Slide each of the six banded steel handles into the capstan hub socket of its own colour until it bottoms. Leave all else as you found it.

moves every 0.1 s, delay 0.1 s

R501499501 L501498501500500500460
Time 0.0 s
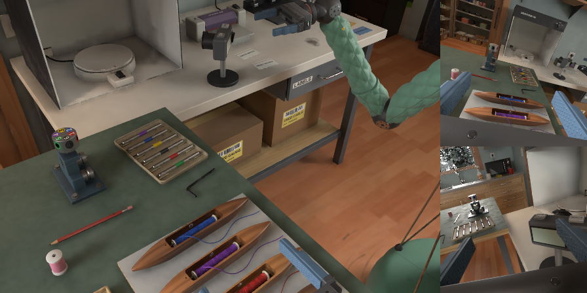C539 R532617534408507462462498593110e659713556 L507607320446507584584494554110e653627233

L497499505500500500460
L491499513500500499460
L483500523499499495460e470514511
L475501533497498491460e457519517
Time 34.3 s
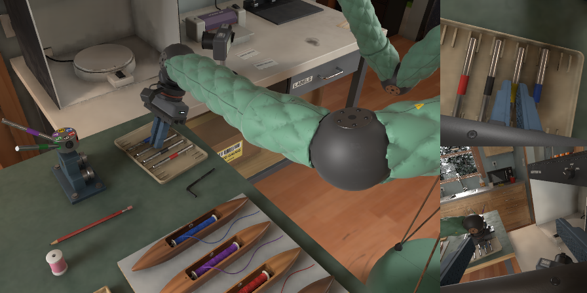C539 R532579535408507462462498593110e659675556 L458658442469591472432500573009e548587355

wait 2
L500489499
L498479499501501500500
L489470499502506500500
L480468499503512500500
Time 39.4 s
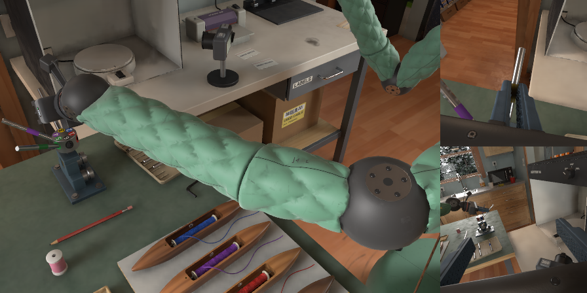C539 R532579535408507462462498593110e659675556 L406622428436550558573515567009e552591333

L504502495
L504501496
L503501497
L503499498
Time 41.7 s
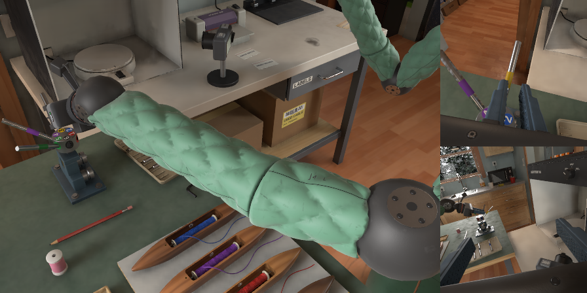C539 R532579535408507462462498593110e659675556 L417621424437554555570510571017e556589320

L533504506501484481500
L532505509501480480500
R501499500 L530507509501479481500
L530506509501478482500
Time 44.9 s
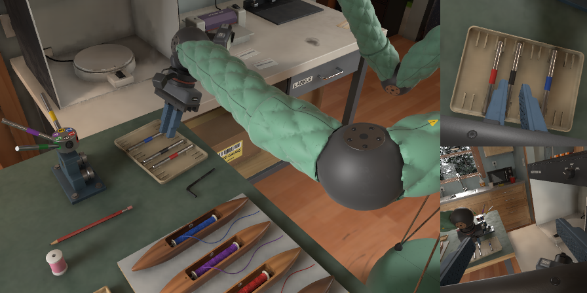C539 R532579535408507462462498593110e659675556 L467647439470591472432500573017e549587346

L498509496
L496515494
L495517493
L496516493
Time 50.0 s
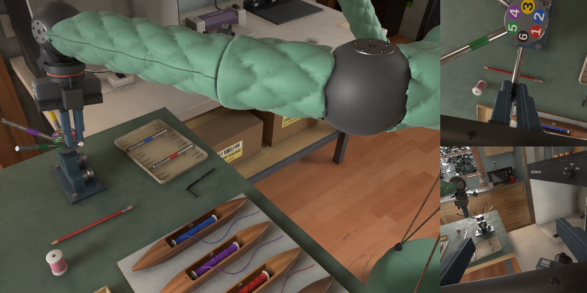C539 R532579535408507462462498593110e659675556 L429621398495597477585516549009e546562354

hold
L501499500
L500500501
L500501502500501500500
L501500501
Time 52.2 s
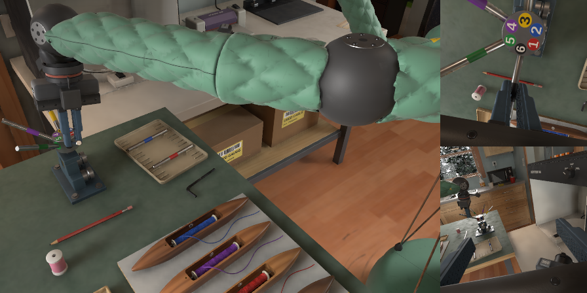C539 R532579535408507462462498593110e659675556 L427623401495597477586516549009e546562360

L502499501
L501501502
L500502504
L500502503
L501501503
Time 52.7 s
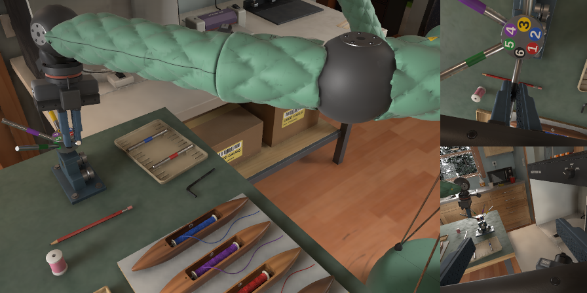C539 R532579535408507462462498593110e659675556 L426624402495597476586516549009e546563365

L502500501
hold
hold
hold
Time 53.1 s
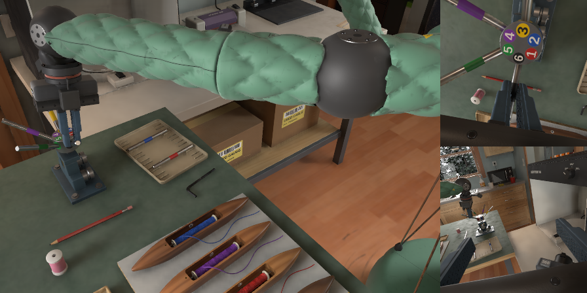C539 R532579535408507462462498593110e659675556 L425625402495597477586516549009e546564366

L503499500500500500510
L503499500500500500508
hold
hold
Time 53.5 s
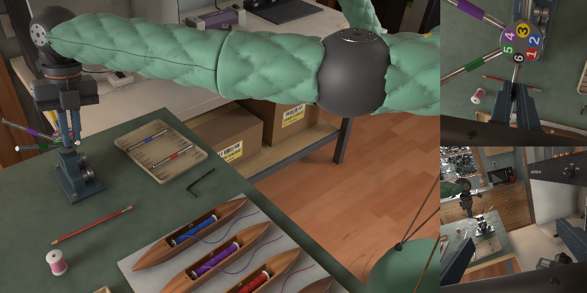C539 R532579535408507462462498593110e659675556 L425625403496597476586516549017e546564367

hold
hold
L504498498
hold
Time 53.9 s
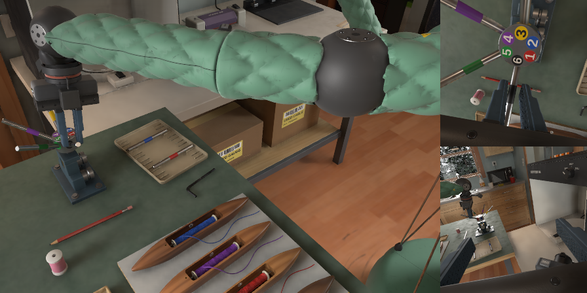C539 R532579535408507462462498593110e659675556 L425625403496597476586516549017e546564367

L503499498
hold
hold
L504498498
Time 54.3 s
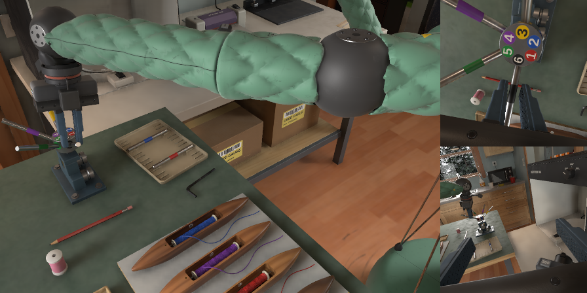C539 R532579535408507462462498593110e659675556 L425625403496597476586516549017e546564367

hold
hold
L504490502
L506483506501499501500
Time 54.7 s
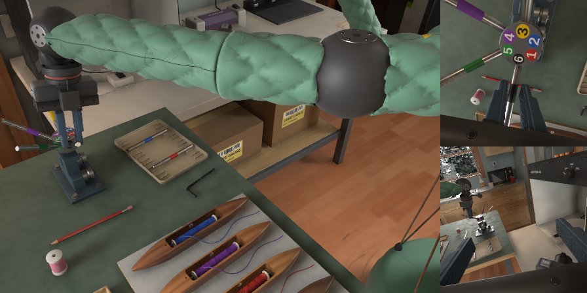C539 R532579535408507462462498593110e659675556 L425625403496597476586516549017e546563367

L510483514501496504500
L515490519501492507500
L518497524503486511500
L517501523504480515500
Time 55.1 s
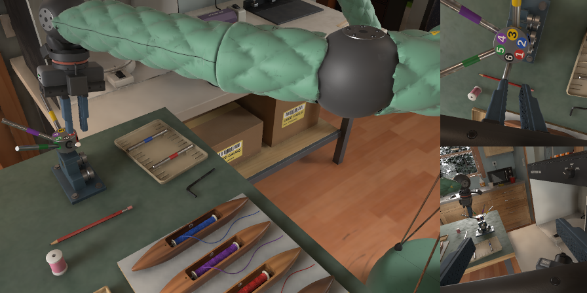C539 R532579535408507462462498593110e659675556 L429619410490597477580521556017e546560357

L517504523506477517500
L517505523507476517500
L517506522508476516500
L517507523509476516500
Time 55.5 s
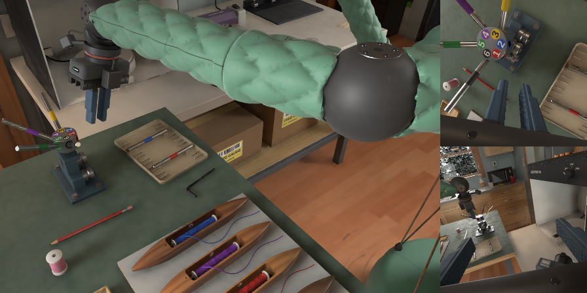C539 R532579535408507462462498593110e659675556 L436622420474594479550532581017e546561347

L517508523510476514500
L517508522510476513500
L517509522510475511500
L518511523511475510500
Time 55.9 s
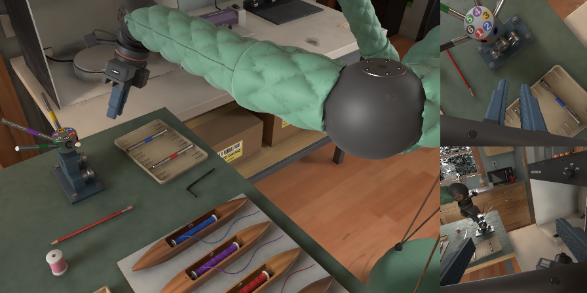C539 R532579535408507462462498593110e659675556 L443625430462590480512526596017e547565345

L519512523511474508500
L518513522510473506500
L517514523510472504500
L517517523509472503500
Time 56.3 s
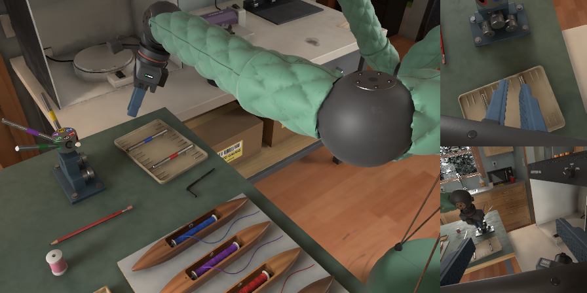C539 R532579535408507462462498593110e659675556 L450631440460589478471510595017e546572351

L515517519507474502500
L514518518505476501500
L511520515503481501500
L507520510502488500500
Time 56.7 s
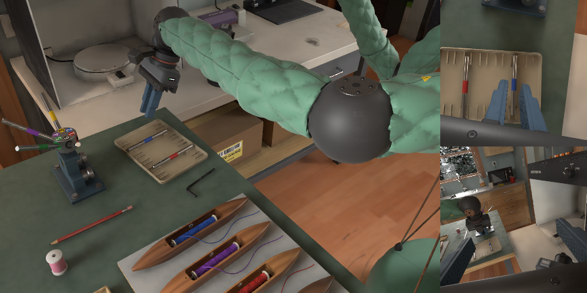C539 R532579535408507462462498593110e659675556 L456640449467591473438501579017e547579361

L503517503501494500500
L499511498
L499504497
L501500498500500500500
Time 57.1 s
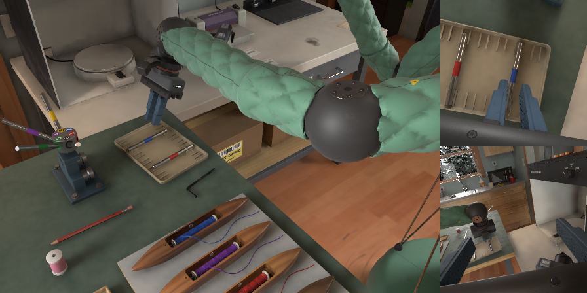C539 R532579535408507462462498593110e659675556 L456647450469591471432500573017e547582363

hold
hold
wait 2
L500498499
hold
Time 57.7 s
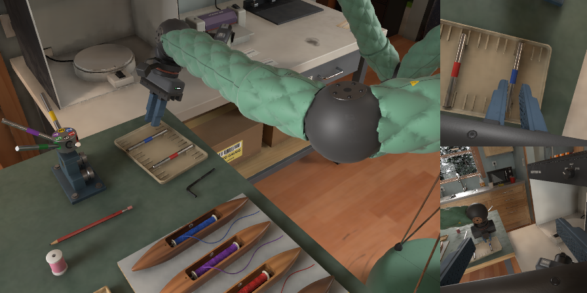C539 R532579535408507462462498593110e659675556 L456647450469591471432500573017e547582364

hold
hold
L499503497
L497509495
L495515494
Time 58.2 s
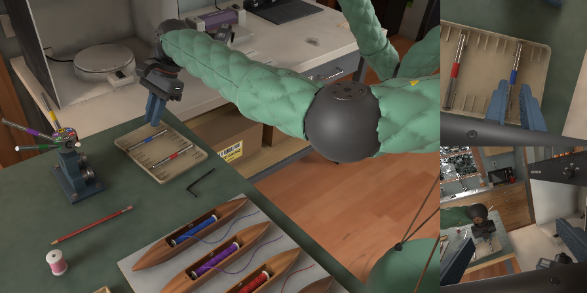C539 R532579535408507462462498593110e659675556 L455648450469591471432500573017e547583364

L494517494
L495516494
L497512495
L498508496
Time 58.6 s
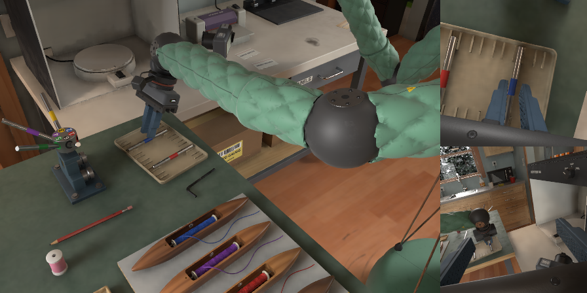C539 R532579535408507462462498593110e659675556 L452656448469591471432500573017e548586365

L500504497
L501502498
hold
hold
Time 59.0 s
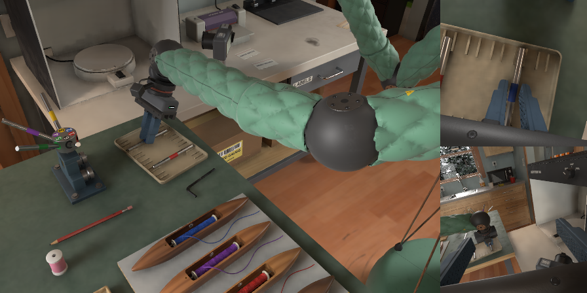C539 R532579535408507462462498593110e659675556 L452658447469591471432500573017e548587365

L501498499500500501483
hold
hold
hold
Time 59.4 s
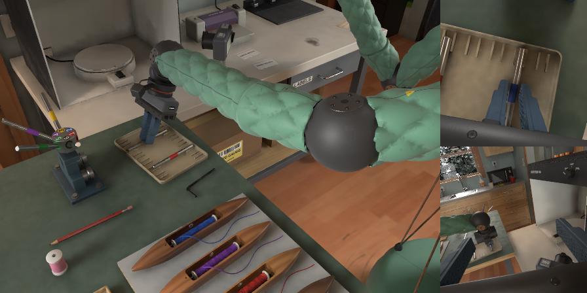C539 R532579535408507462462498593110e659675556 L452658447469591471432500573009e548587365

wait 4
L501498500
hold
hold
hold
L501489499
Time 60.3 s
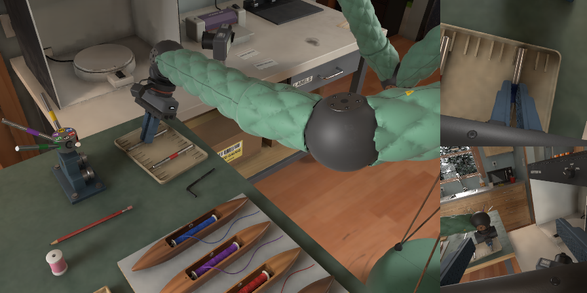C539 R532579535408507462462498593110e659675556 L452658447469591471432500573009e548587365

L500479499501499500500
L496468497506497502500
L490463495512495504500
L484461492517492506500
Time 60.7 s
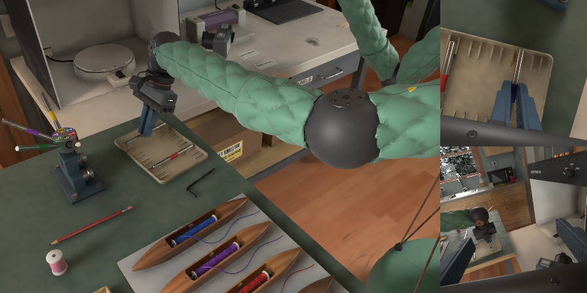C539 R532580535408507462462498593110e659675556 L450649446467591476430494571009e547583360

L481464493521490506500
L479465492522489503500
L478465492522488499500
L477465490521487495500
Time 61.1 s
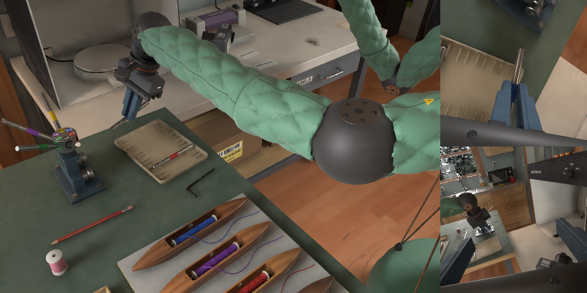C539 R532579535408507462462498593110e659675556 L441634444465594498421471554009e548582351

L477468488518487491500
L478473486515489489500
L480478486513491488500
L484487483509493491500
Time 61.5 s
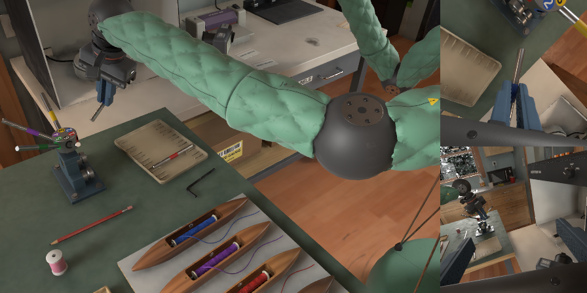C539 R532579535408507462462498593110e659675556 L431622439477596517409472532009e547578356

L487493483505495494500
L492499484
L496501489
L499501494
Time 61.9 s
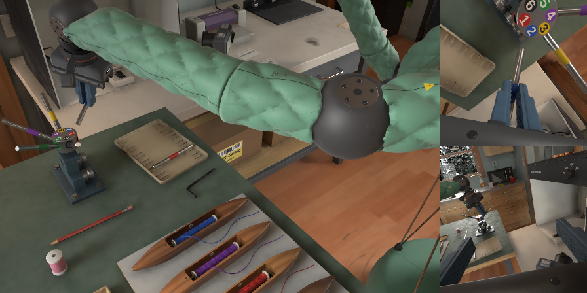C539 R532579535408507462462498593110e659675556 L425620432483596522406478524009e546576359

hold
L502498499
hold
hold
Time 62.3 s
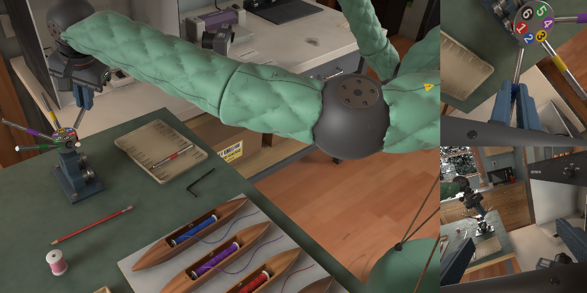C539 R532579535408507462462498593110e659675556 L425621432483596522406478524009e546576359

hold
L501499498
L501500497
L501500496
L501499496
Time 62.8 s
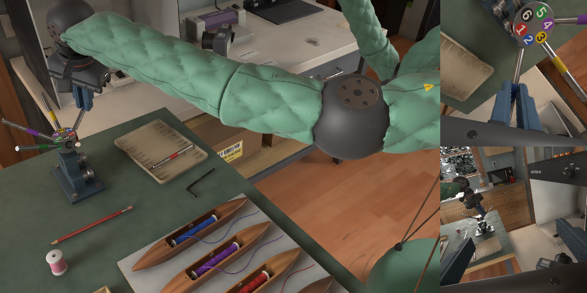C539 R532579535408507462462498593110e659675556 L425622431483596522406478525009e546577359

L501498496501500500500
L501498496
L501498496
L501498496
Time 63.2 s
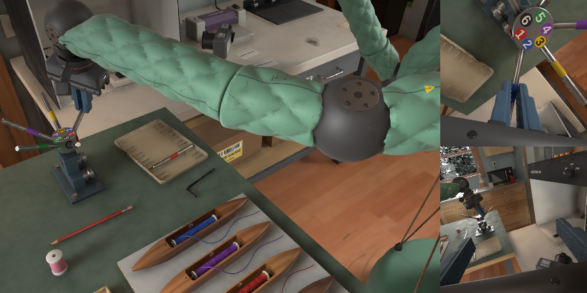C539 R532579535408507462462498593110e659675556 L424622430483596523406478524009e546577359

L501498496
L501499496
L501499496
L501499497
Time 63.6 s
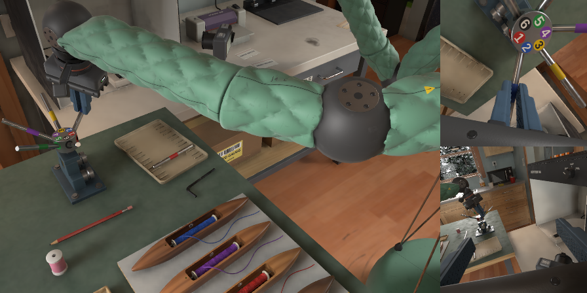C539 R532579535408507462462498593110e659675556 L424622429483596523406478524009e547577358

hold
hold
hold
L501500497
L500501495
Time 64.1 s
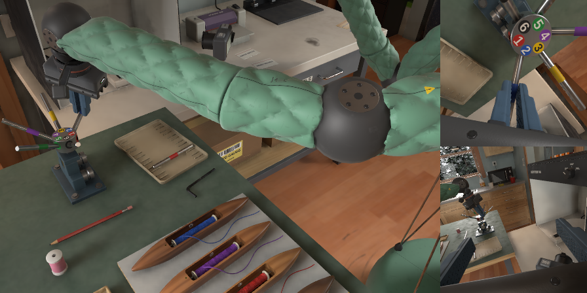C539 R532579535408507462462498593110e659675556 L424623428483596523406478524009e547577358

L500502494
L500502495
L500501495
L501500496
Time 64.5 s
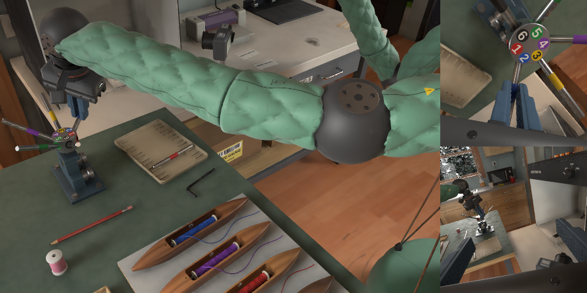C539 R532579535408507462462498593110e659675556 L423624426483596522406478524009e547577358

hold
L502499498
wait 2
L502499499500500500510
L502499499500500500508
hold
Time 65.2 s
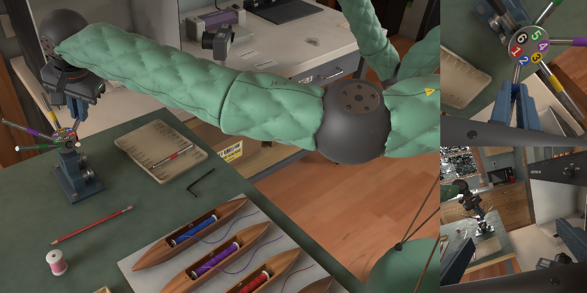C539 R532579535408507462462498593110e659675556 L423625426483596522406478525009e547578358

hold
L502498499
hold
hold
hold
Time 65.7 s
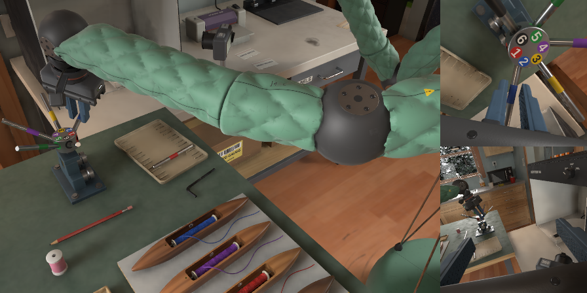C539 R532579535408507462462498593110e659675556 L423625426483596523406478525017e547578358

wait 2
L504490497
L508482496
L517482497498501502500
L528488501496503504500
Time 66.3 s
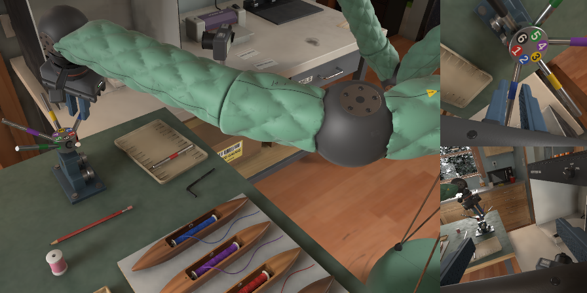C539 R532579535408507462462498593110e659675556 L424621425483596522406477525017e547577352

L537497504492506508500
L543504507488509512500
L545511509485510512500
L545513510483510510500
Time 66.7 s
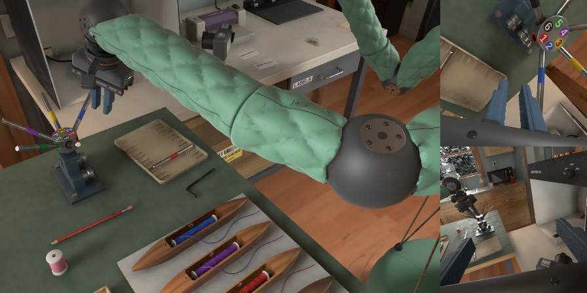C539 R532579535408507462462498593110e659675556 L440621428471595511413469537017e550580335

L544516512482511507500
L543519512481511505500
L542522511480510502500
L541524510479510500500
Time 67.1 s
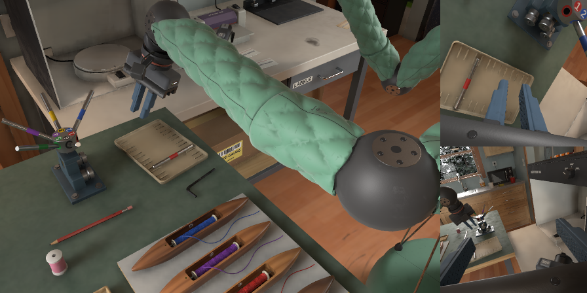C539 R532579535408507462462498593110e659675556 L458628433461592491423473558017e550579333

L537525508480509497500
L532525505482507496500
L524525503486505496500
L514523499491503497500
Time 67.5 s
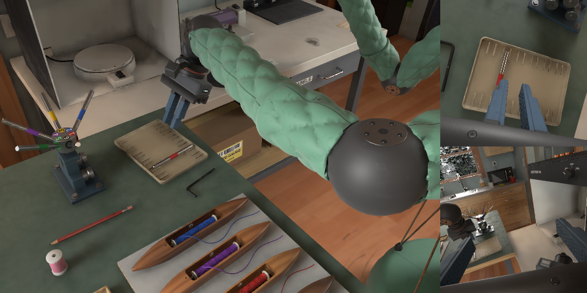C539 R532579535408507462462498593110e659675556 L473640436462588471431494572017e549580339

L506518497
L501511496
L499504496
L500500498
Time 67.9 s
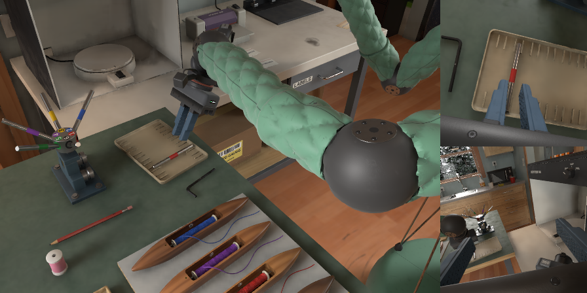C539 R532579535408507462462498593110e659675556 L475647435463587466432499573017e549582340

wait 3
L501499499
hold
L501499499
hold
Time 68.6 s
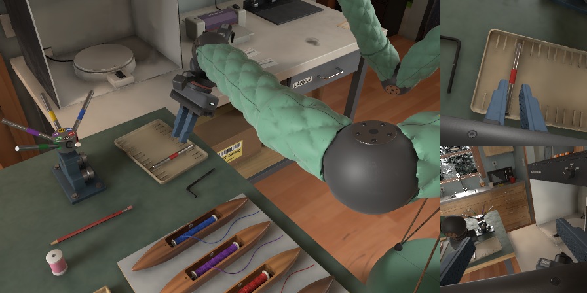C539 R532579535408507462462498593110e659675556 L474647435463587467432499573017e549582340

hold
L499503497
L497509495
L494514493
L493516492
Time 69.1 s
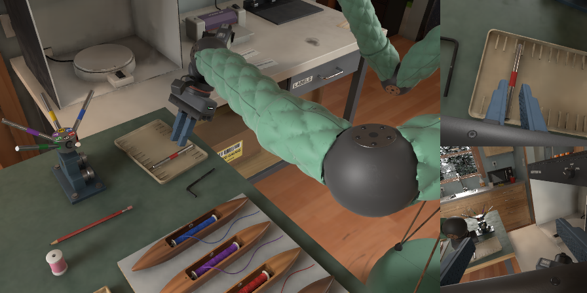C539 R532579535408507462462498593110e659675556 L473651433463587467432499573017e549584340

L494515492499501500500
L495511494
L497507496
L499504497
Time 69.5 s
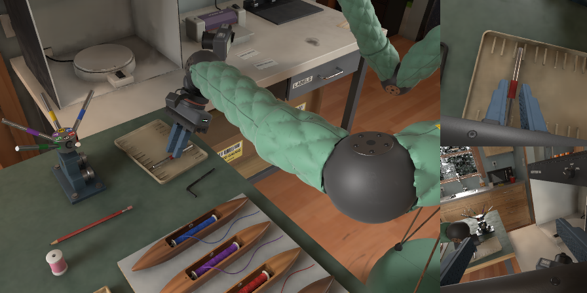C539 R532579535408507462462498593110e659675556 L470657431463587466432500574017e550587340

L500501498
hold
L501499499501500500483
hold
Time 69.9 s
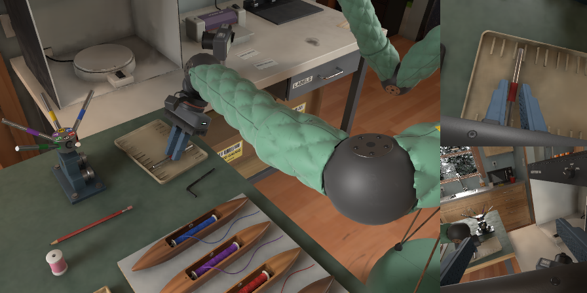C539 R532579535408507462462498593110e659675556 L470658431463587466432500574017e550587340

hold
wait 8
L501498500
hold
hold
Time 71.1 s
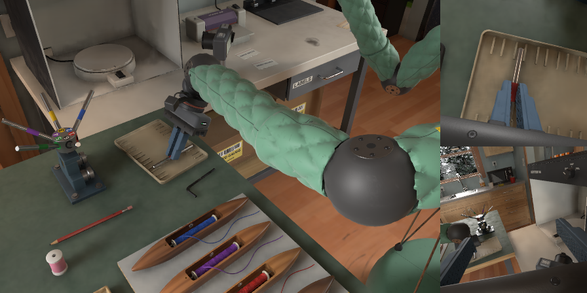C539 R532579535408507462462498593110e659675556 L470658431463587467432500574009e550587340

hold
L501489499
L499478498
L493466495503505500500
L487460491506511500500e500480483
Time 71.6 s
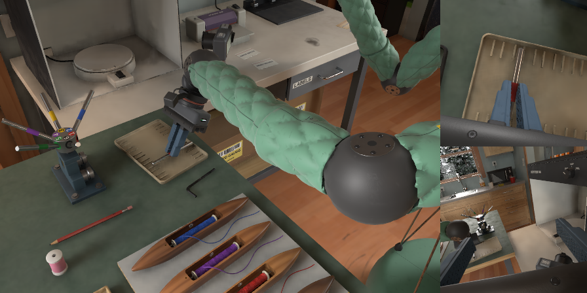C539 R532579535408507462462498593110e659675556 L469652431463587467433499574009e550583337

L479457486508516498500e502482478
L476460485509519495500e503488480
L475463484509519491500e502490487
L475465485507518488500e499489499
